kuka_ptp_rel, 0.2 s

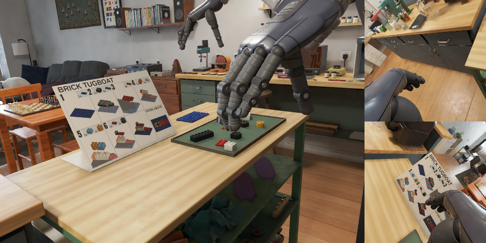R joints -48 90 50 113 -81 -98 -37, 443 -245 368, 0 1 -100, 92 -39 0, 96, tips 15 -12 123, 21 106 124, 4 106 125, -13 107 122, -28 104 102. L joints 25 56 -13 98 21 -115 2, 535 286 295, 0 0 -100, -100 0 0, 96, tips 15 12 123, 21 -106 124, 4 -106 125, -13 -107 122, -28 -104 102. Torso joints 646. Base. Camera 731 606 396, -23 -93 -29, -96 26 -6

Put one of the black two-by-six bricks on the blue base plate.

R: PTP_REL {A1 5.03, A2 -0.34, A3 2.10, A4 1.79, A5 -0.25, A6 2.29, A7 -0.41}
L: PTP_REL {A1 -0.05, A2 0.66, A3 0.16, A4 -0.18, A5 0.17, A6 -0.47, A7 0.08}
SET_torso({t1 -3.7})
